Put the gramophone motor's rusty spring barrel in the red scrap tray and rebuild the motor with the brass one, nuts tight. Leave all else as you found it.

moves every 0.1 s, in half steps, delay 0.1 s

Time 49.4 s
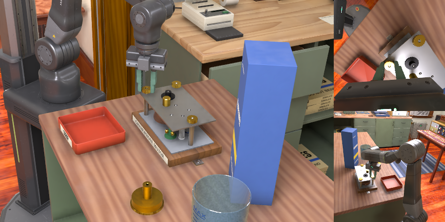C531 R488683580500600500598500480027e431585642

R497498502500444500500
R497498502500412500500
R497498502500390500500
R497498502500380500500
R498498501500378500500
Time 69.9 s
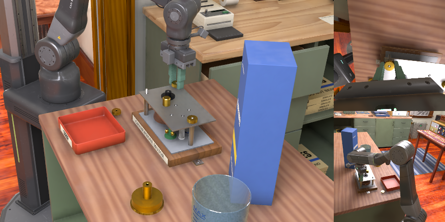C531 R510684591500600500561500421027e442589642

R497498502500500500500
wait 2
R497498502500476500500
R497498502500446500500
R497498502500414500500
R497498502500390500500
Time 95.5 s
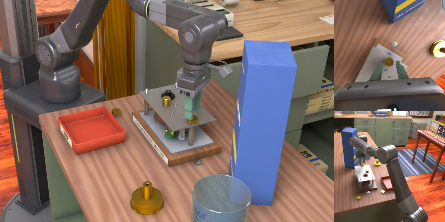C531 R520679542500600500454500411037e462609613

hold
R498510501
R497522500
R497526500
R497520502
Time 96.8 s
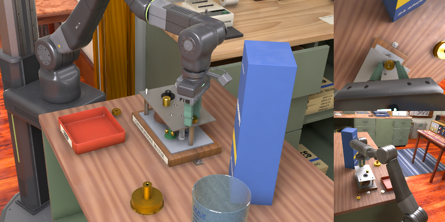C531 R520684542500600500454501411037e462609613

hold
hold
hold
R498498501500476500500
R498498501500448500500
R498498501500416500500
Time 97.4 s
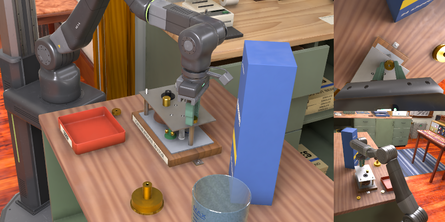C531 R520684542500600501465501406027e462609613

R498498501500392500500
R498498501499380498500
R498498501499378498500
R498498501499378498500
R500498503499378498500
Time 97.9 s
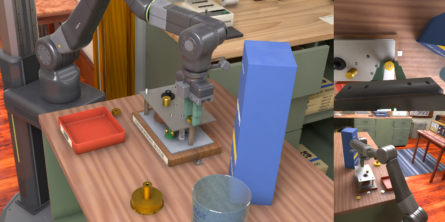C531 R520684542500600500561500421027e462609613

R500498503499378498500
R498498504499378498500
R497498502499378498500
R497498502502378499500
R497498502502378499500
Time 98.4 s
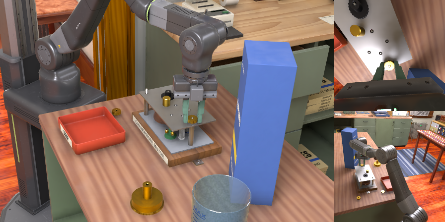C531 R520684542500600500598500520027e462609613

R497498502502378499500
R497498502502378499500
R497498502502378499500
R497498502502378499500
R497498502502378499500
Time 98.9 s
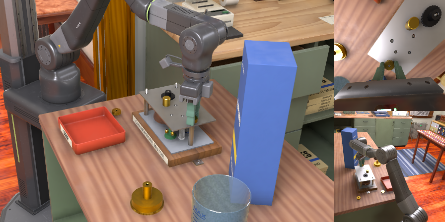C531 R521684542500600499525501597027e462609613

R497498502502378499500
R496498501502378499500
R496498501500378500500
R496498501501378502500
R496498501501378502500
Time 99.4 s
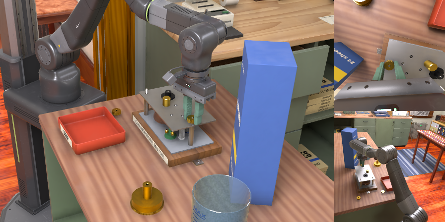C531 R520684542500600500423501564027e462609613

R496498501500378500500
R496498501500378500500
R497498500500382500510
R497498500500404500500
R497498500500434500500
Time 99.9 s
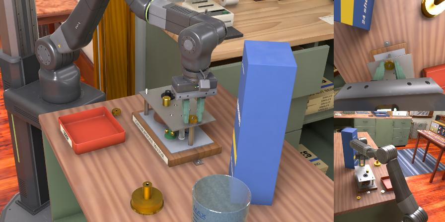C531 R520684542501600500408501462027e462609613

R498498501500486500500
R498498501500538500500
R500498503500582500500
R498498501500608500500
R498498501500620500500
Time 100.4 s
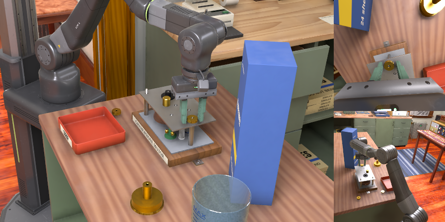C531 R520684542501600500401501483037e462609613

R497498502500622500500
R498498504501622502500
R500498503501622502500
R500500500500622500500
R498500501500622500500
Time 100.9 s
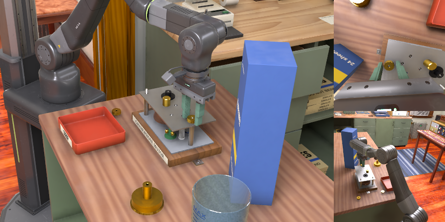C531 R520684542500600500442500581037e462609613

R497498502500624500500
R498498501500624500500
R498498501500622500500
R500498503500622500500
R500498503500622500500
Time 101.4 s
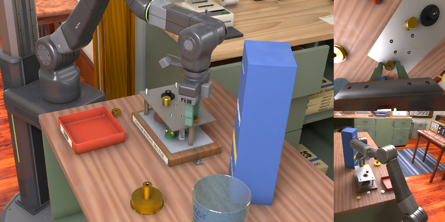C531 R520684542500600500558500581037e462609613

R498498501500622500500
R498498501500622500500
R498498501500622500500
R498498501500622500500
R498500501500622500500
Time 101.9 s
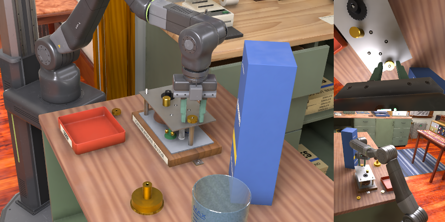C531 R520684542500600500600500494037e462609613

R498500501500622500500
R500498503500618500463
R498498504500598500500
R497498502500570500500
R498498501499538498500
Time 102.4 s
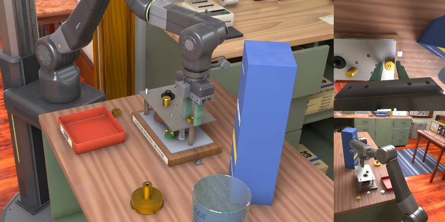C531 R520684542500600500549500413037e462609613

R498498501499514498500
hold
hold
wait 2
R500498503500474500500
R500498503500446500500
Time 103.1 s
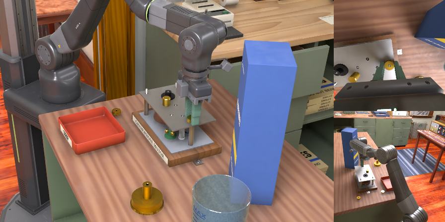C531 R520684542500600500539500408027e462609613

R500498503500414500500
R500498503500392500500
R500498503500380500500
R498498504500378500500
R498498504500378500500
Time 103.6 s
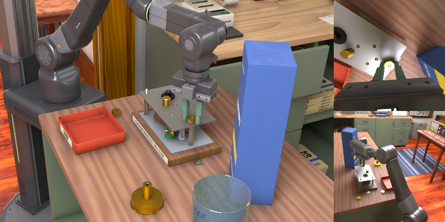C531 R520684542500600500593500464027e462609613

R498498504500378500500
R497498502500378500500
R497498502500376500500
R495498504500376500500
R495498504500378500500
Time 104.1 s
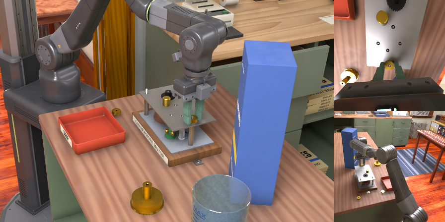C531 R520684542500600500573500569027e462609613

R495498504500378500500
R495498504500378500500
R497498502500378500500
R496498501500378500500
R496498501500378500500
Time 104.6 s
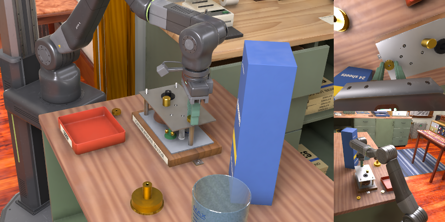C531 R521684542500600500470500595027e462609613

R496498501500378500500
R496498501500378500500
R496498501500378500500
R497498500500378500500
R497498500500382500510
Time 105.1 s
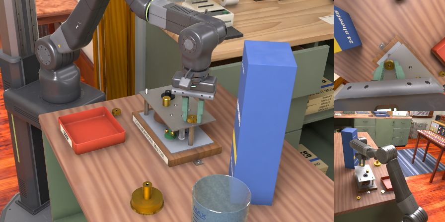C531 R520684542500600500400500503027e462609613

R497498500500402500500
R497498500500432500500
R497498500500486500500
R497498500500538500500
R498498501500582500500
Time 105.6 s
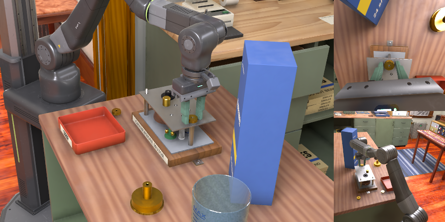C531 R520683542500600500415500447037e462609613

R500498503500610500500
R500498503500620500500
R498498501500622500500
R498498501500622500500
R498498501500622500500
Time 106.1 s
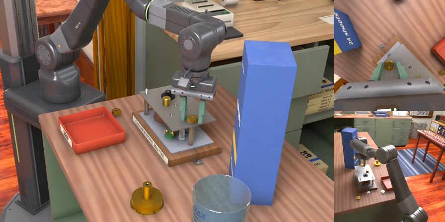C531 R520683542501600500407500538037e462609613

R500498503501622502500
R500498503501622502500
R498500501500622500500
R498500501500624500500
R497498502500624500500
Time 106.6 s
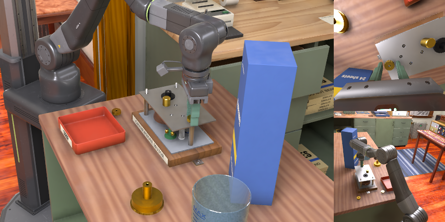C531 R520683542500600500494500600037e462609613

R498498501500622500500
R498498501500622500500
R498498501500622500500
R498498501500622500500
R500498503500622500500
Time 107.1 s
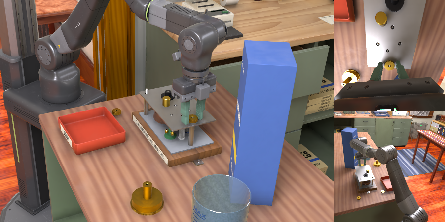C531 R520683542500600500588500548037e462609613

R500500503500622500500
R498500501500622500500
R498498501500622500500
R497498502500618500463
R497498502500598500500
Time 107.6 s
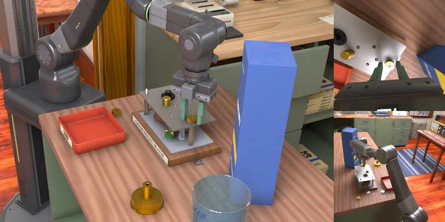C531 R520683542500600500581500442037e462609613

R498498501500572500500
R498498501500538500500
R500498503
R500498503500502500500
hold
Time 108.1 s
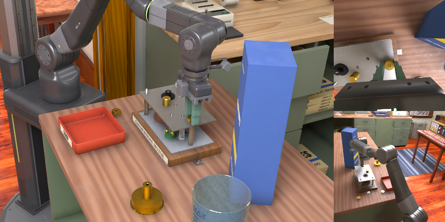C531 R520683542500600500539500408027e462609613

hold
hold
R500498503500474500500
R500498503500446500500
R500498503500414500500
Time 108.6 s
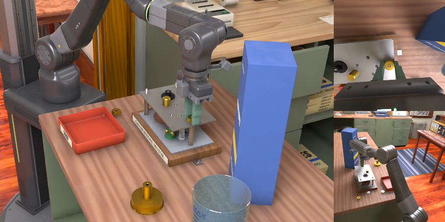C531 R520683542500600500550500413027e462609613

R500498503500392500500
R500498503500380500500
R498498504500378500500
R498498504500378500500
R498498504500378500500
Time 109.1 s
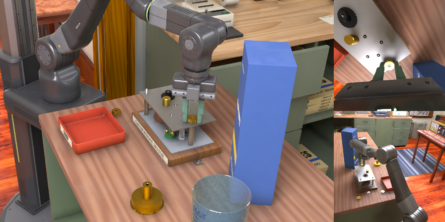C531 R520683542500600500600500497027e462609613

R498498504500378500500
R497498502500376500500
R495498504500376500500
R495498504500378500500
R495498504500378500500
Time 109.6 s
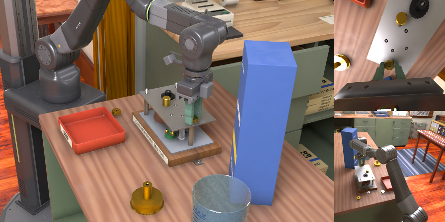C531 R521683542500600500546500589027e462609613

R495498504500378500500
R495498504500378500500
R496498501500378500500
R496498501500378500500
R496498501500378500500
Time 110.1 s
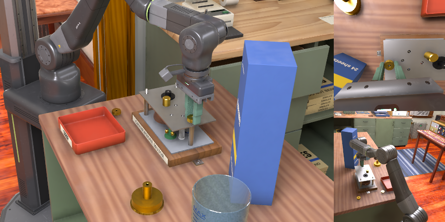C531 R521683542500600500440500580027e462609613

R496498501500378500500
R496498501500378500500
R497498500500378500500
R497498500500382500510
R497498500500402500500
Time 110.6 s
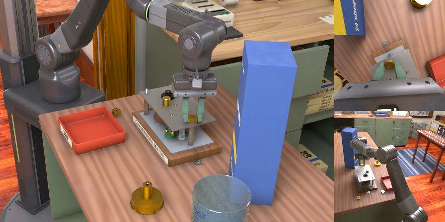C531 R520683542500600500402500481027e462609613

R497498500500432500500
R497498500500486500500
R498498501500538500500
R500498503500582500500
R500498503500610500500
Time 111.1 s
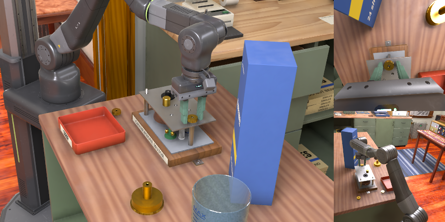C531 R520683542500600500407500463037e462609613

R498498501500620500500
R498498501500622500500
R498498501500622500500
R498498501500622500500
R498498501500622500500
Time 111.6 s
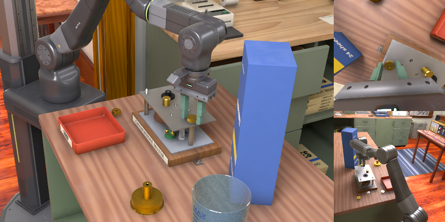C531 R520683542500600500425500566037e462609613

R498498501500622500500
R498498504500622500500
R498500504500624500500
R498498501500624500500
R498498501500622500500
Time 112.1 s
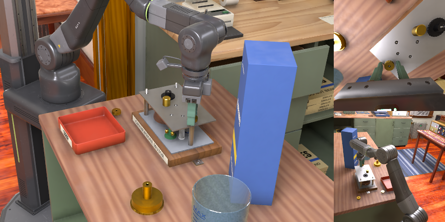C531 R520683542500600500528500596037e462609613

R498498501500622500500
R500498503502622499500
R498500501502622499500
R498500501500622500500
R498498501500622500500
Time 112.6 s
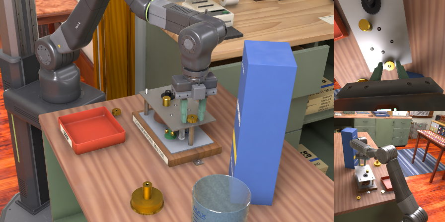C531 R520683542500600500600500505037e462609613

R500498503500622500500
R498498501500622500500
R498498501500618500463
R498498501500598500500
R498498501500570500500
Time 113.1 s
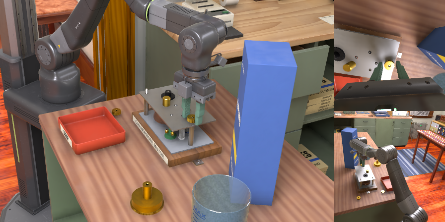C531 R520683542500600500560500420037e462609613

R498498501500538500500
hold
hold
R498498501500500500500
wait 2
R498498501500476500500
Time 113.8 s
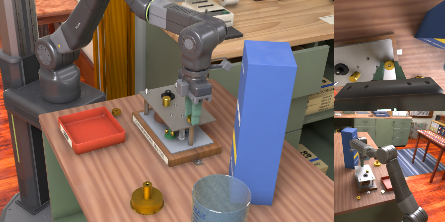C531 R520683542500600500539500408027e462609613

R498498501500446500500
R498498501500414500500
R500498503500392500500
R498498504500380500500
R498498504500378500500
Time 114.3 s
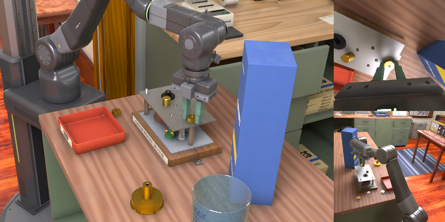C531 R520683542500600500589500454027e462609613

R497498502500378500500
R497498502500378500500
R497498502500378500500
R497498502500378500500
R497498502500378500500
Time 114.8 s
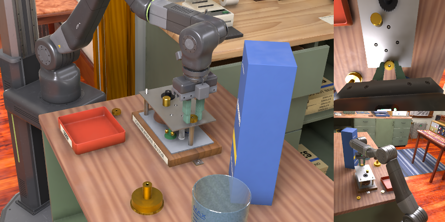C531 R520683542500600500580500560027e462609613

R497498502500376500500
R497498502500376500500
R497498502500378500500
R497498502500378500500
R496498501500378500500
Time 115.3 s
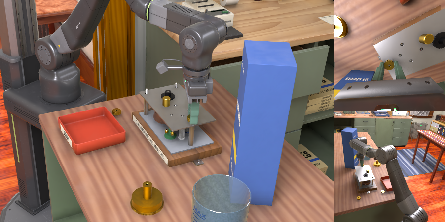C531 R521683542500600500481500598027e462609613

R496498501500378500500
R496498501500378500500
R496498501500378500500
R496498501500378500500
R497498500500378500500
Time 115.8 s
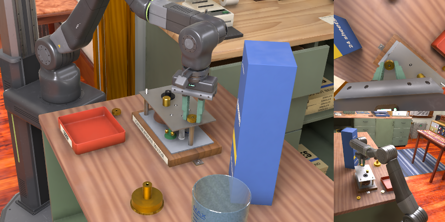C531 R520683542500600500403500525027e462609613

R497498500500382500510
R497498500500402500500
R497498500500432500500
R497498500500486500500
R497498500500538500500
